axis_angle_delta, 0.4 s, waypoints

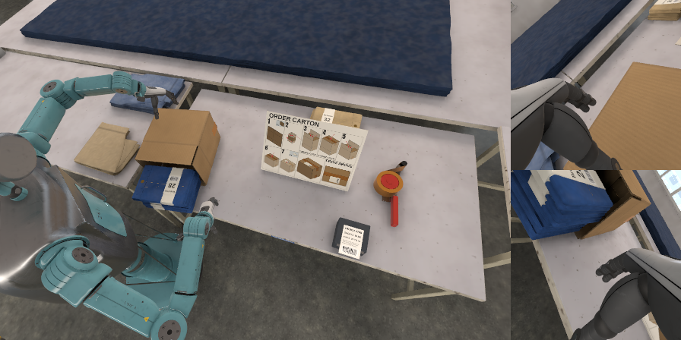R 434 -249 885, 11 -10 -99, 55 83 -2, 96, tips 15 -12 123, 21 106 124, 4 106 125. L 578 262 1028, -7 -18 -98, -97 -23 11, 96, tips 15 12 123, 22 -106 124, 4 -106 125. Base. Camera 417 -679 1850, 25 43 -87, 75 -66 -11

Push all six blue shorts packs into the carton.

right position: -4.7 1.9 -3.8; rotation: -0.05 -0.24 0.97 27.1; thumb: 0.0 0.0 0.1; index: 0.0 0.0 0.0; middle: 0.0 0.0 0.0
left position: 1.3 -0.5 -0.3; rotation: 0.14 0.42 0.89 7.2; thumb: 0.0 0.0 0.0; index: 0.0 0.1 0.1; middle: 0.0 0.0 0.0
base: 0.0 0.0 0.0
